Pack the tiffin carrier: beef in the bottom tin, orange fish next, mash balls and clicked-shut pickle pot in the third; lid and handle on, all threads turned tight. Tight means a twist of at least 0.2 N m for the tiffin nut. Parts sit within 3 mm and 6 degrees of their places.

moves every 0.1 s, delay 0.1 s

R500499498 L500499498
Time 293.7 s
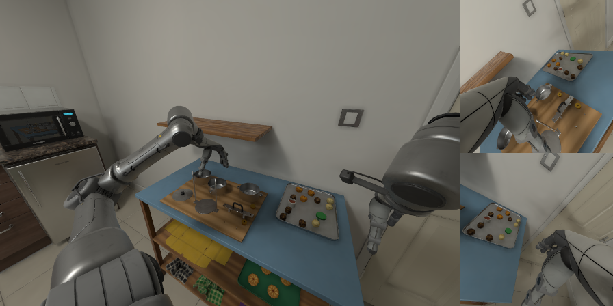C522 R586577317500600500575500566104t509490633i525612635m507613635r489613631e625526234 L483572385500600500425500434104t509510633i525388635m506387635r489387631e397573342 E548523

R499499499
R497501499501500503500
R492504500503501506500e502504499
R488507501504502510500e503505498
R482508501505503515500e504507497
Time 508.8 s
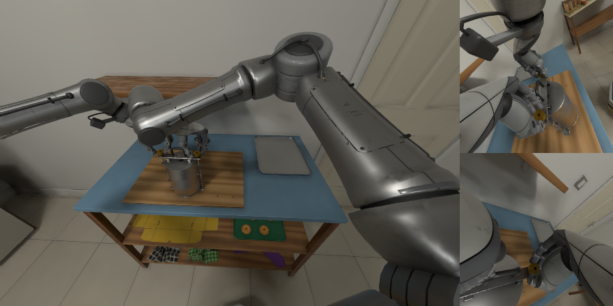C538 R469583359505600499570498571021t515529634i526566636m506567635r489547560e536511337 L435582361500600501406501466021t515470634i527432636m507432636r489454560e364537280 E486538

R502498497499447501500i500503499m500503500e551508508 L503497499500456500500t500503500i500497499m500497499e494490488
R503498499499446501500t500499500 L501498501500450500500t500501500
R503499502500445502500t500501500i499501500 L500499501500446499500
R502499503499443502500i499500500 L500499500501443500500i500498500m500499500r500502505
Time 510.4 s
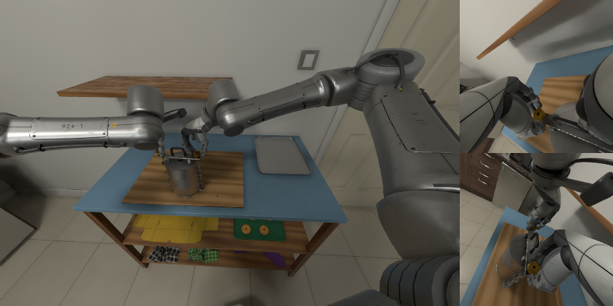C538 R469583359500600500410500543027t515529634i525572635m507572636r489544571e580518338 L435583361500600500565500424027t515471634i526428635m507428635r489457571e376531293 E486538

Rt500503500i500497500m500496500 Lt501497500i500502500m500503500
R500498498t501505500i500495500m500494500 L500498499t501495500i500504500m500505500
R500499497499500500500 L501498500m500505500
Rt500499500i500495500m500494500e497497500 L501499500t501496500i500504500m500505500
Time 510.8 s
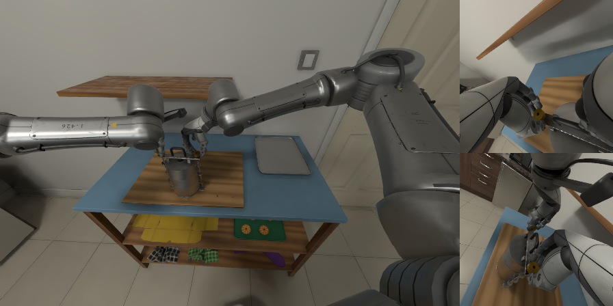C538 R469583359500600500410500543022t515531634i525570635m507569636r489544571e580518338 L435583361500600500565500424023t515469634i526430635m507430635r489457571e376531293 E486538

R500500498t500503499i500499499m500498499 L501500500t500501500i500504501m500501500
Rt501510498i499497499m499496498r500500498 L501500499500501499500i500504500
R501500498500501500500t502517495i499495498m499494496r500500497 Lt501494499i500501500m500503499
R501500498500503500500t502517495i499494498m499493497 L500499499500503500500t501487497i499503498m500506498r500500498
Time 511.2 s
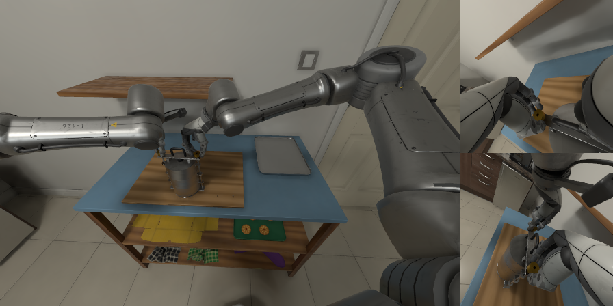C538 R469583359500600500410500543020t515531634i525568635m507566636r489544571e580517337 L435583362500600500565500424021t515470635i526433636m507432636r489457571e376531293 E486538

R500499499500506500500t501516495i499493498m500493497r500500497 L500499499500510500500t502483495i499506497m499509496r500500497
R499499499500512500500t501515496i499492498r500500497 L500499499500522500500t501483495i499507497m499510496r500500497
R499498498500520500500t501515496 L499498499501533500500t501483495i499507498r500500497
R499498498500528499500t501515496r500501497 L499498499501539500500t501484495r500500497e475504474
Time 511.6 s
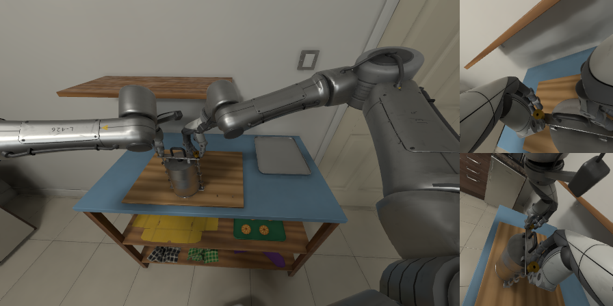C538 R469583359500600499414500551018t516533634i526568635m506566635r489544566e579517338 L435583361500600499552499415018t516467634i526433635m506433635r489456568e373532290 E486538

R499499499500534499500t501516496r500501497 L499498499501542499500t501484495r500500497
R499499499501539500500t501516495 L499497500500543499500t501484496r500500497
R500499498501542500500t501516495r500501497e466490503 L500497500500543499500t501484496r500499497
R500499498501543499500t501516495m500495498 L500497500501544499500t501484495r500499497
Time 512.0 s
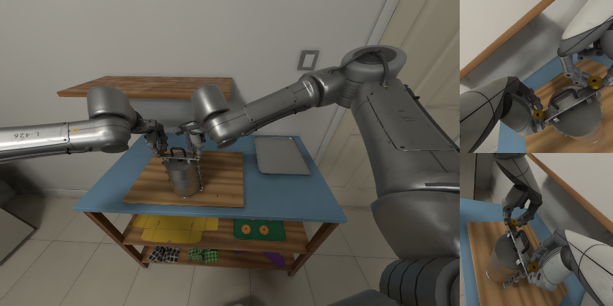C538 R469583359500600499452501588018t516532634i526567635m507565635r489545563e572517339 L435583362500600499489499401018t516467634i526433635m506433636r489456564e364534280 E486538

R499499498500543499500t501516495r500501498 L501498499501543499500t501483495
R499499499500544499500t501516495r500501499 L501498499501540499500t501483495r500499498
R500499499501544499500t501516495e453492498 L502498499500537500500t500484495
R499498499501543499500t501516495 L502498499500536500500t500484495r500499499
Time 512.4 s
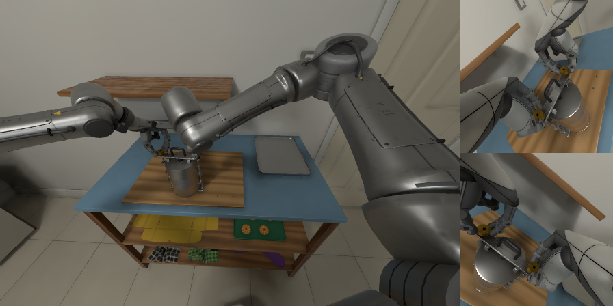C538 R469583359499600499512501599018t516532634i526567635m507565635r489546560e556513340 L435583362500600500435500424017t516467634i526434635m506433636r489455561e361534276 E486538

R499498500501543499500t501516495e456494494 L501498499500534500500t500484495r500499499
R499499500500542499500t501516495e456485488 L500499499500532500500t500483495
R499499500500535499500t501516495e462482486 L500499499500525500500t500483495
R499499500501519499500t500516495 L500499499500513500500t500483495
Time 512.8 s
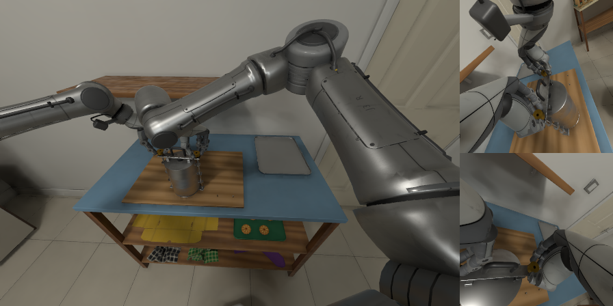C538 R469583359500600499565501576018t516533634i526568635m507566635r489546560e539508337 L435583362500600500408500461018t516467634i526434635m506433636r489454560e364536280 E486538

R500499500500506500500t500515496 L501499499500504500500t500486496i499505498m500508497
R501499499500501500500t500515496 Lt499488497i499504499m501506498
Rt500515496 Lt499488497
Rt500515496 Lt499486496m500507497
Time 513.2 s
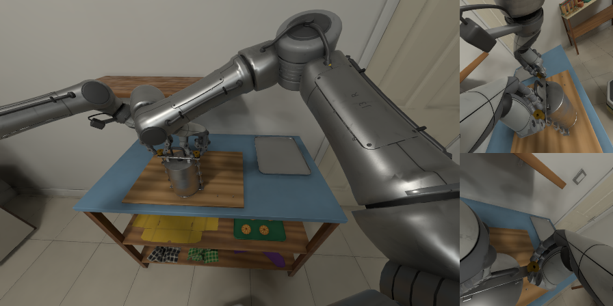C538 R469583359500600500573500568017t516533634i526568635m507566635r489546560e534505335 L435583362501600500405501468018t515468635i526434635m507433636r489454560e365538282 E486538

Rt500508498i499495499m500496499 Lt500492498i499503499m500504498
Rt500501500i500499500m500499500 Lt500499500i500501500m499501500
R501498499500499501500t500499500i500501500m500501500 L501498499t500501500i500499500m499500500
R501498499500494501500 L502497499500498500500m500499500
R501498498500481500500t500499499i500501499m500501499 L503497499500489500500t500501500i500499500
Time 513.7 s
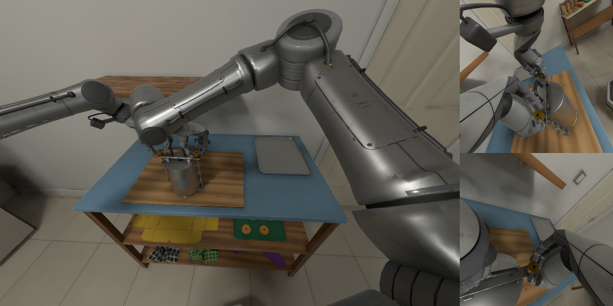C538 R469583359500600500573500569020t516532634i526570636m507567636r489546560e535505335 L435583362501600500405501468020t515469635i526433636m506432636r489454560e365538282 E486538

R501498497500463500500t500499500i500501500e529499504 L504497499500475501500i500499500m500499500
R502497497500451501500t500497500i500502500m500502500 L503497498500463501500t500503500i500496500m500496500
R504498498500447501500t500498500m500501499 L503497499500454500500i500497500
R503499500500446501500i499501499e554511506 L502497500500449500500
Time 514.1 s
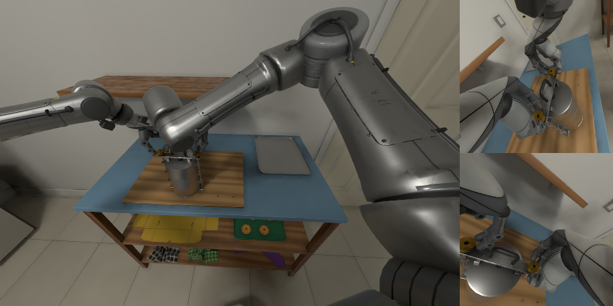C538 R469582358501600500526500597025t515530634i526573636m507570635r489546560e546504336 L435582362500600499425499434026t515472635i526430635m506430636r489454560e363533278 E486538

R501499502500445501500 L500499501500446500500t500500499i500499500r500502504
R501499502499446501500 L499500500501445500500t500499500r500501506
R501499501499446501500i500499500e547516499 L500501499501443500500t500498500i500499500r500501507e517498523
R501499501499448502500m500499500 L501500498501442500500m500500499r500501506
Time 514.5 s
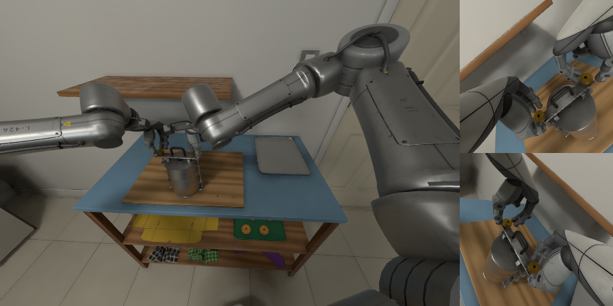C538 R469582359502600500450501587026t515530634i525573635m507571634r489546560e567509338 L435582362501600499492499400028t515472634i526429635m506428636r489455565e363531278 E486538

R501500500500455502500 L502502498500443501500r500501505
R502502500500466502500e513503498 L502503498500450502500e535496536
R501502500499481502500 L501502498500469502500
R500500499499493501500m500499500 Lr500500501
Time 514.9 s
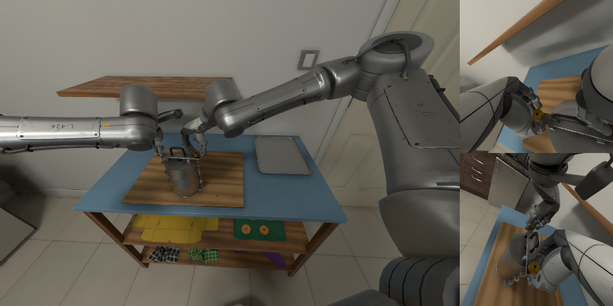C538 R469583359500600500411500545025t515530634i526572635m507571635r489546560e577512336 L435583362501600501562500421027t515471635i526428635m506428635r489456570e374529290 E486538

hold
hold
Rm500499500
hold
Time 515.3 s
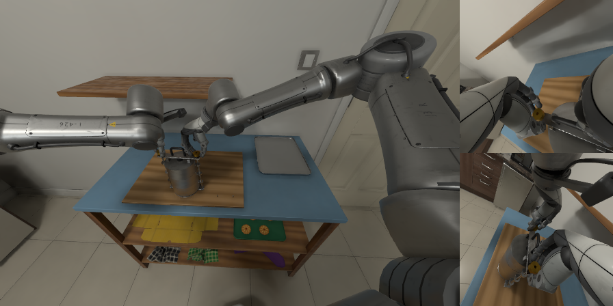C538 R469583359500600500409500542025t515530634i526572635m507571635r489546560e578512336 L435583361500600501565500424027t515471635i526428635m506427635r489456571e377528292 E486538

hold
Rt500499500i500501500m500500501r500499502 Lt500498500i500501500
Rt500502500i500498500r500497511 L500499500t501495500i500504500m500503500
R500499499t501503500i500496500 Lt501494500i500505500m500505500
Rm500500499 L500500500499500500500t501494500i500505500
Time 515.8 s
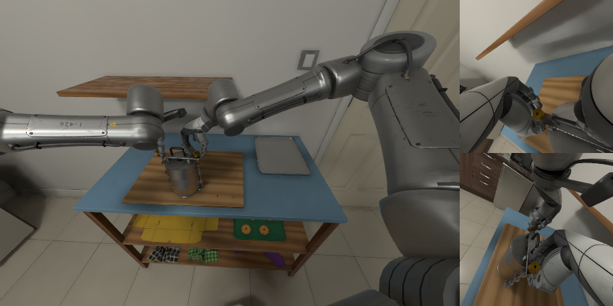C538 R469583359500600500409500543026t515530634i526572635m507571636r489545563e578512336 L435583362500600500565500424024t515469635i526429636m506428635r489456571e377528292 E486538

R500500500t500503500i500496500 Lt500498500i500501500m501500500
R500500499501501500500i500501500 L500500499t501492498i499503499m500502499r500500499
R501500499t500501500i500499500m500499500 L500500499500501500500t501486496i499505498m500505498r500500497
R501500499500502500500t500506498i499497499m500496499r500500499 L500500499500502500500t502483494i499508497m500508497
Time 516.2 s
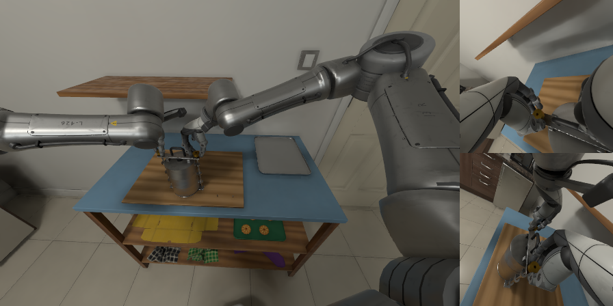C538 R469583359500600500410500543022t516532634i526569635m507571635r489543571e578512336 L435583362500600499565499424020t516467635i526432636m507430636r489456571e377528293 E486538

R500500500500504500500t501510497i499494498m500494498r500500497 L500500499500505500500t501486495i499506498m500507497r500500497
R499499499500510499500t501511497i499493498m500494498 L499499499500517500500t501485495i499506498r500500497
R500498499500517500500t500508498i499495499m500496499r500500497 L499498499501529500500t501489497i499504499m500505498r500500497
R500498499500525500500t500508498r500500497 L498498499501538499500t501488497r500500497
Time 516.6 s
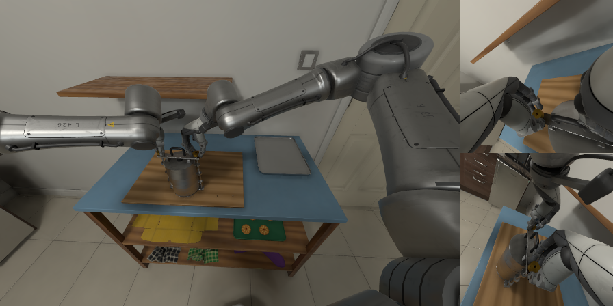C538 R469583359500600500413500549019t516534633i526569635m507568634r489543569e577512336 L435583362500600499556499417018t516466634i526433635m507430635r489456567e374529291 E486538

R500499499500531500500t500509498i499495499r500500497 L499498500500542499500t501486496i499505499m500506498r500499497e476505474
R500499499500537499500t500511497i499494498m500496498r500501497e475493503 L499498500500543500500t501485495i499506498r500499497
R501499499501540500500t501512496i499493498m500495498r500501497 L500498501501543499500t501484495m499507498r500499497
R501499499501542500500t501513496r500501497 L500498500501543499500t501484495
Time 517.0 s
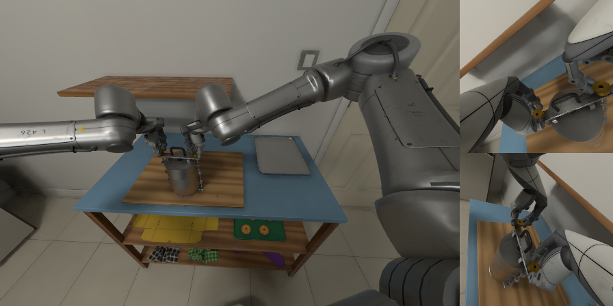C538 R469583359500600499441501581018t516534634i526569635m507568635r489544565e572511338 L435583362499600499503499400018t516466634i526433635m507430635r489455563e365531281 E486538

R500499498500543500500t501514496i499492498m500494498r500501497e457490501 L501498500501544499500t501484495r500499498
R500499498500543499500t501514496 L501498500501542499500t501485495m500507497
R501499498500543499500t501514496r500501498 L502498499501539499500t501484495r500499499
R501499499500543499500t501514496r500501499e454494496 L502498499500536499500t501485495
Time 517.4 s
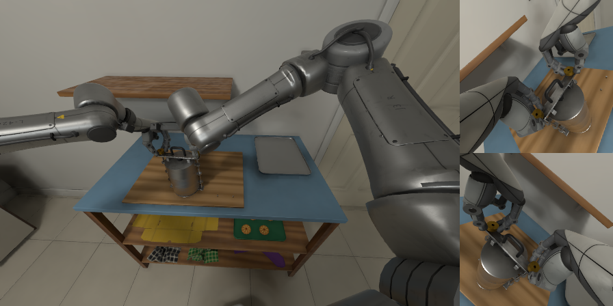C538 R469583359499600500498500600018t516534634i526568635m507568635r489545562e557508338 L435583362499600499445499417017t516465634i526433635m506430635r489454561e362531276 E486538

R501499499500543499500t501514496r500501499 L502498499500535499500t501485495
R501499500500542499500t501514496 L502499499500533500500t501485495
R501500500500539499500t501514496e462497492 L501499499500529500500t501485495
R501500500500525500500t501514496 L502499500500518500500t501485495
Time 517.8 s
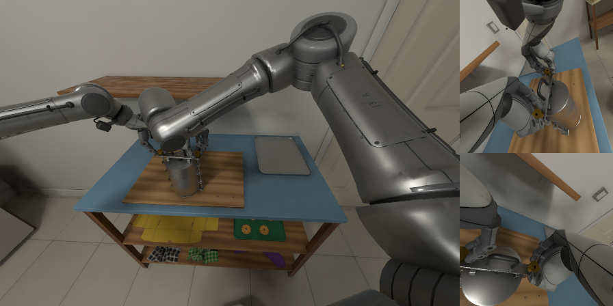C538 R469583359500600500549500587018t516534634i526568635m507567635r489546560e540506336 L435583362500600500414500449017t516465634i526433635m506430635r489454560e364534279 E486538

R501499499500510500500t501515496 Lt501485496
Rt501515496 L502499499t501484496
Rt501512497i498495499m500496499 L502499499t501484496
Rt500510497m500497499 Lt501484495
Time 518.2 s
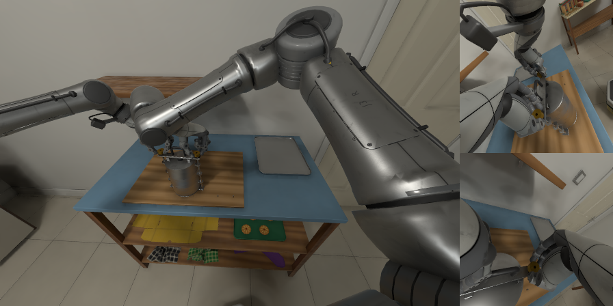C538 R469583359500600500573500569018t516534634i526568635m507567635r489546560e534504334 L435583362501600500405501468017t516466634i526434635m506431635r489454560e366536282 E486538

Rt501510497 Lt501484495
Rt500505499i500497499m500498499 Lt500492498i499503500m500504499
R502499500500501500500t500501500i501500500m500499500 L502498499499501500500t500501500i500501500m500501500
R502498500500498500500t500499500m500501500 L502498499499500500500i500499500m500499500
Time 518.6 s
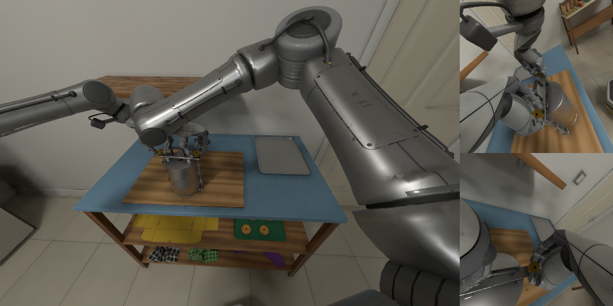C538 R469583359500600500573500569019t516533634i525568635m507568635r489546560e534504334 L434583362500600500405501468018t516466634i526433635m506430635r489454560e366536282 E486538

R501498499500493500500i500501500 L502498499500497501500
R501498498500480500500i500502500m500502500e514498502 L503497499501487501500t500500499i500498500m500499500
R502498497500462500500t500500499m500502500 L504496498500474501500i500498500m500498500
R503498497500451501500t500499500i500502500m500502500 L504496498500463500500t500501500i500497500m500497500
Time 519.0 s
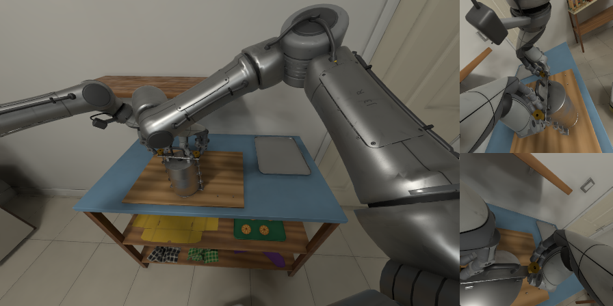C538 R469583359501600500564500577022t515531634i526569635m507569635r489546560e537504334 L435583362500600500408500462022t515469635i526432635m506429635r489454560e365535281 E486538

R504499498499449501500e550506507 L503497500500455500500i500499500m500499500e495483487
R503499500499448501500t500499500e552509505 L502498501500451500500t500501500m500501500
R502499502500447501500 L500499501501448500500
R501499502500446501500 L499500500501445500500t500502500i500499500r500501504
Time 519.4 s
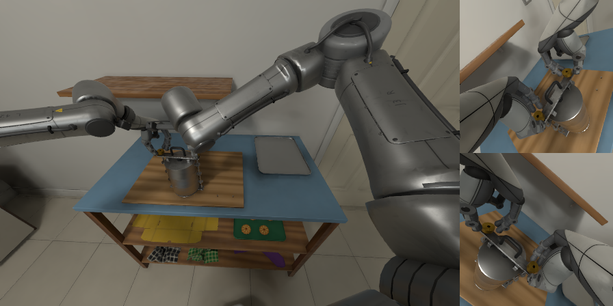C538 R469583359501600500498500600025t515530634i526572636m507571635r489546560e555505337 L435582362500600498446499416025t515470634i526430635m506428635r489454560e362528276 E486538

R501499501500446501500i500501500r500499502e546514499 L500500499501443501500r500501506
R501499501499448501500m500501500r500499505 L501501498500443501500t500501500i500498500m501499500r500501506
R502501500499455502500r501497507 L502502498500444501500r500501506
R501502499500465502500r501498507 L502503498500450502500r500502504e534495535
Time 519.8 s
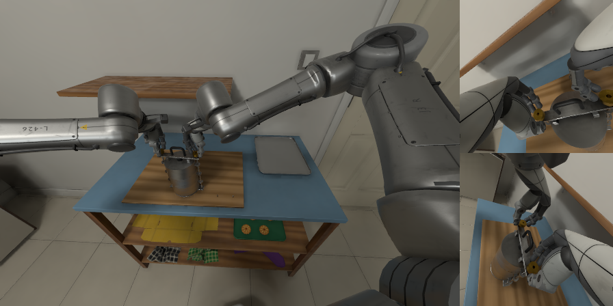C538 R469583359502600500424501565026t515530634i526572636m507572635r489545564e573509336 L435582362502600499531499405027t515471634i526429635m507428635r489455566e368527283 E486538

R501501499500481502500t500499501i499500500r500499505 L501502499500469502500r500501503
Rr500500504 Lm500501500
L499499498500498501500
R499499498500500500500
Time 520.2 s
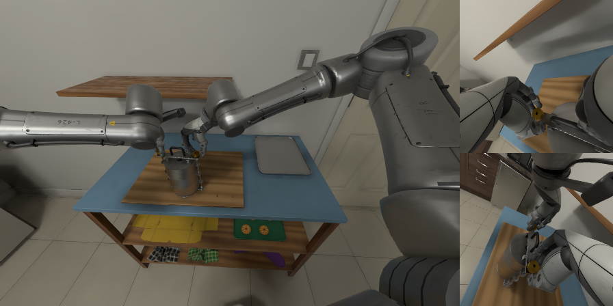C538 R469583359500600500411500545027t515529635i525572636m507572635r489543570e577510335 L435583362501600500564500423027t515471634i526428635m507427635r489456570e376526291 E486538

hold
hold
hold
Rt500502500i500499500 Li500499500r500500501
R500499498t501505500i500495500m500497500 Lt501496500i500503500m500504500
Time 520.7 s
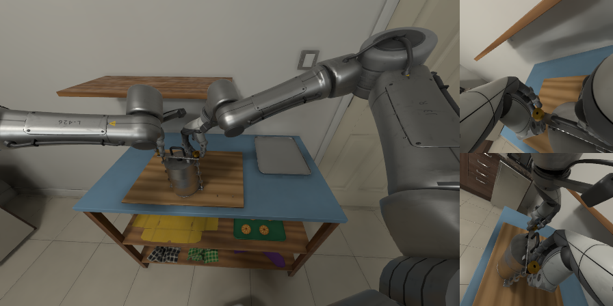C538 R469583359500600500411500545027t515529635i525572636m507572635r489543571e577510335 L435583362500600500564500423027t515471634i526428635m507428635r489456570e377526292 E486538

Rt501506500i500494500m500495500 L500498500t501495500i500504500m500505500
R500499498t501506500i500499500 Lm499500500
Rt500501499m500498500 L501500500t501496500i499499500m500499499
R500500498t501507498i500495499m500498499 L501500499t500498499i499501500m500503499
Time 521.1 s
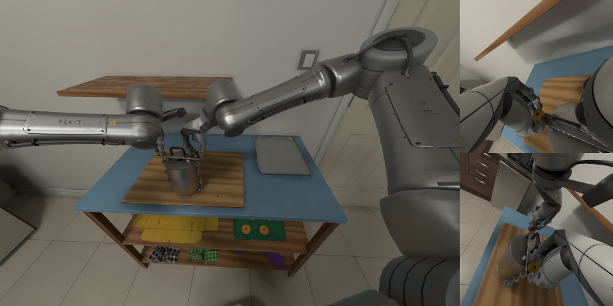C538 R469583359500600500411500545020t516533635i526570636m507569635r489543571e577510335 L435583362500600500564500423021t516467634i526430635m507430636r489456571e377526292 E486538

R500500499499501500500t501512496i499491498m499496498r500500497 L500499499500501500500t500493498i499504499m500506499r500500498
R500500499499502500500t501511497i499492498 L500499499500502500500t501490497i499506499m500508498r500500497
R500499499500504500500t501512497m500495498r500500497 L500499499500505500500t501490497r500500497
R500499499501510500500t501512497r500500497 L500498499500517500500t501489497r500500497
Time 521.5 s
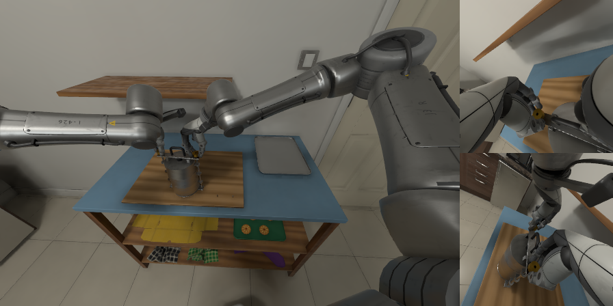C538 R469583359500600499411500546019t516534634i526568636m506568635r490544569e577511336 L435583362500600500563500422019t516466634i525431635m507431635r489456569e377526292 E486538

R500498499500517500500t501512497m500496499r500500497 L500498499500530500500t501489497r500500497
R500498499500525500500t501512497r500500497 L499498499500538500500t501489497r500500497e476505476
R500499499500532499500t501512496r500501497e482496503 L499498499500541499500t501488497i500505499m500507498r500500497
R500499498501537499500t501513496i499493498m500496498r500501497 L500498500500543499500t501486496i500506498m500507497r500499497
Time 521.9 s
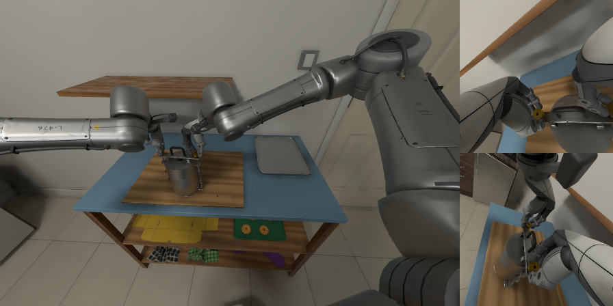C538 R469583359500600499421500561019t516534634i526568636m507568635r490544566e575511336 L434583362499600499538499407018t516466634i525431635m507431635r489456566e370527285 E486538

R500499498501540500500t501514496m500495498r500501497 L500497500501543499500t501485495m499508497r500499497
R500499498500542500500t501515495i499491497m500494497e462490501 L501497500501543499500t501485495i499506498
R501499498500543499500t501516495r500501498 L502497500500543499500t501485495r500499498
R500499498500543499500t501516495 L502497499500541499500t501485495
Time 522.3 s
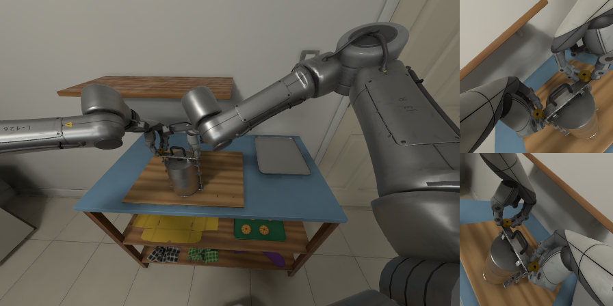C538 R469583359499600500463500593018t516534634i526568636m507568635r489545562e564508337 L434583363499600499478499402018t516466634i526432635m506432635r489455562e363528277 E486538

R500499498500544499500t501516495r499501499e453491497 L502498498501539499500t501486495r500499499
R500499498500544499500t501516495i498492498r499501499 L502498498501537499500t501486496r500499499
R500498498500543499500t501516495 L502498498500535500500t501486496
R500499499500542499500t501516495 L501499499500532500500t501485496
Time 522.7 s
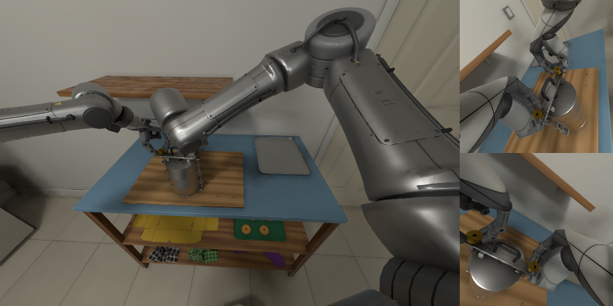C538 R469584359499600499532501595018t516534634i526568635m507568634r489546560e546504336 L435584362500600500424500435017t516466634i526432635m506432635r489454561e363530277 E486538

R501499500500539499500t501516495e463502494 L501499499500529500500t501485496
R501499500500525499500t501516495 L501499499500518500500t501485495m501507497
Rt501516495m500494498 Lt500485495
R501499499500502500500t501516495 L502499499499501501500t500485495
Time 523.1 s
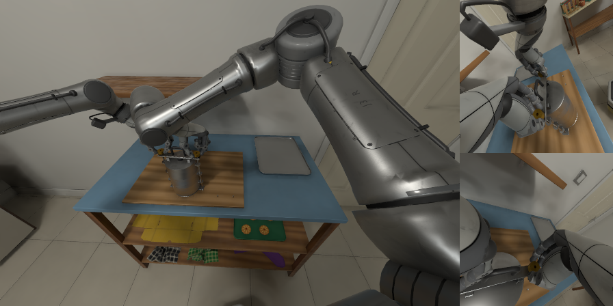C538 R469583359500600500572500569018t516534634i526568636m507568634r488546560e534504334 L435583362501600500406501467017t516466634i526432635m506432635r489454560e366534282 E486538

Rt501516495 Lt500485496
Rt501513496m500495498 Lt500485496
Rt500510497i499494498m500496498 Lt500489497i499504499m500506498
Rt500503499i500498499m500499499 L501498499500501500500t500496499i500501500m500502500
R501498499t500499500i500501500m500501500 Lt500500499i500499500m500499500
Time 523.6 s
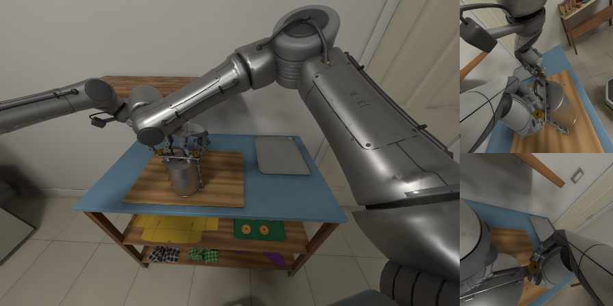C538 R468583359500600500575500566018t516534634i526568636m507569635r488546560e533504334 L434583363500600499405500469018t516466634i526433635m507432635r489454560e366534282 E486538

R501497499500496500500 L502498499500498500500t500501500
R501497498500488500500i500501500m500501500 L502497498500493501500i500499500
R502498497500471500500t500499500i500501500 L503496498500481501500t500501500i500499500m500499500e495488490
R503498497499455501500t500497500i500503500m500502500 L504497498501469501500t500501500i500498500m500498500e493481485
